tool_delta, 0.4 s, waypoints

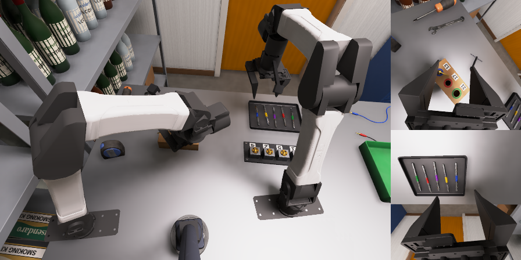R 243 508 512, 3 100 3, -100 3 -8, 75. L -86 499 419, -33 71 62, 80 -15 59, 69. Camera 635, 0 81 58, 100 0 0

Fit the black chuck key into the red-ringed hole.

R500500500 L506529527509457480499
